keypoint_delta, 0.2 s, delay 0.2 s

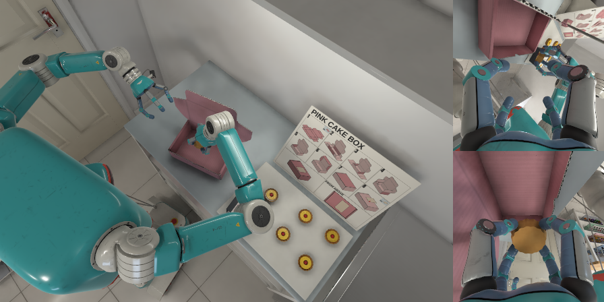R -94 870 438, -36 91 19, -90 -29 -33, 47, tips 0 -30 122, 30 0 122, 0 31 122, -30 0 122. L -236 790 534, 61 62 -50, 74 -21 64, 75, tips 0 44 123, 44 0 123, 0 -45 123, -44 0 123. Base. Camera 1886, 0 91 42, 100 0 0

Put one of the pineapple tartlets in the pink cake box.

R516497486411452535453437537t500505498i491500497m500491497r509500497 L490559475535412505559399467t500500500i500500500m500500500r500500500 B500500500
